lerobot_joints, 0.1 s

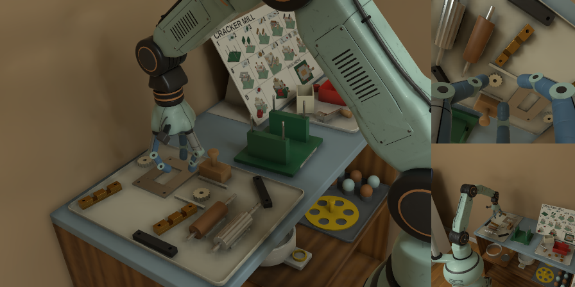R joints 24 24 96 3 54 -2, 452 -206 139, -2 -1 -100, 92 -39 -1, 44, tips 0 -30 147, 26 15 146, -25 15 147. Torso joints 279. Base. Camera 113 622 713, 25 -82 -52, -97 -24 -9
{"j1.pos": 23.9, "j2.pos": 23.6, "j3.pos": 96.2, "j4.pos": 2.7, "j5.pos": 53.9, "j6.pos": -2.4, "grip.pos": 31, "thumb_x.pos": 0.0, "thumb_y.pos": -29.8, "thumb_z.pos": 146.8, "index_x.pos": 26.0, "index_y.pos": 14.9, "index_z.pos": 146.5, "middle_x.pos": -25.5, "middle_y.pos": 15.0, "middle_z.pos": 146.7, "t1.pos": 278.6, "forward.pos": 0.0, "left.pos": 0.0, "turn_left.pos": 0.0}

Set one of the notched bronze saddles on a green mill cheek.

{"j1.pos": 20.8, "j2.pos": 27.2, "j3.pos": 97.7, "j4.pos": 3.2, "j5.pos": 48.3, "j6.pos": 7.7, "grip.pos": 30, "thumb_x.pos": 0.0, "thumb_y.pos": -29.2, "thumb_z.pos": 146.8, "index_x.pos": 25.7, "index_y.pos": 14.5, "index_z.pos": 146.5, "middle_x.pos": -25.4, "middle_y.pos": 14.9, "middle_z.pos": 146.8, "t1.pos": 278.5, "forward.pos": -0.3, "left.pos": -0.1, "turn_left.pos": 0.0}
